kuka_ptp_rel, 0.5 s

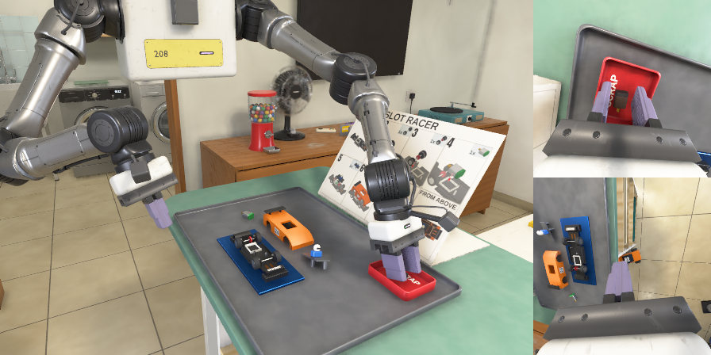R joints 23 34 -35 113 -140 85 37, 491 -184 144, 34 25 -91, 15 -97 -21, 0. L joints 67 19 -101 48 68 -46 -132, 692 213 33, 35 4 -93, 10 -99 0, 34. Torso joints 441. Base. Camera 1071 -290 440, -82 45 -36, 48 88 0

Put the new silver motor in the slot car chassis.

R: PTP_REL {A1 0.00, A2 -0.06, A3 -0.04, A4 -0.12, A5 -0.06, A6 -0.10, A7 -0.04}
R: GRIP(1.0)
L: PTP_REL {A1 3.14, A2 2.41, A3 -1.84, A4 5.81, A5 0.16, A6 -1.91, A7 3.11}
